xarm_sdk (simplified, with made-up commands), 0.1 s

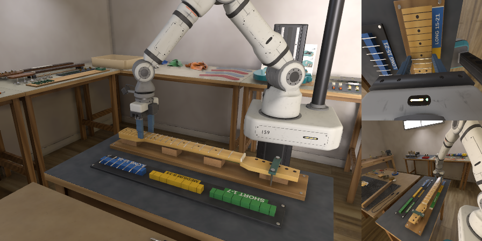R 363 -451 73, 0 0 -100, -99 13 0, 54. Base. Camera 1168 -18 456, -88 -32 -35, -35 94 0
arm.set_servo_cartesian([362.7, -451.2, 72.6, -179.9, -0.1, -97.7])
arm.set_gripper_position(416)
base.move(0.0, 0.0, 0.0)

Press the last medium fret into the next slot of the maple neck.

arm.set_servo_cartesian([363.2, -450.4, 77.5, -179.8, -0.2, -97.7])
arm.set_gripper_position(339)
base.move(-0.1, 0.0, 0.0)
